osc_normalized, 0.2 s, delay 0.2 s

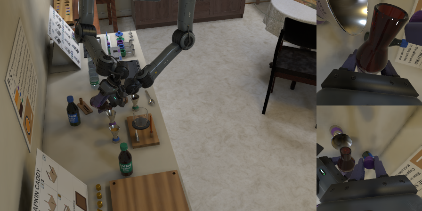R 476 -109 153, 28 -55 -79, 85 -23 47, 31. L 404 -156 72, 40 -82 -42, 7 -43 90, 62. Base. Camera 1776 506 1251, -76 -18 -62, -22 98 -3

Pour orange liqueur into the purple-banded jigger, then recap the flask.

[0.000, 0.000, 0.000, 0.000, 0.000, 0.000, 0.57, 0.000, -0.004, 0.039, -0.083, 0.054, 0.002, 0.16, 0.000, 0.000, 0.000]
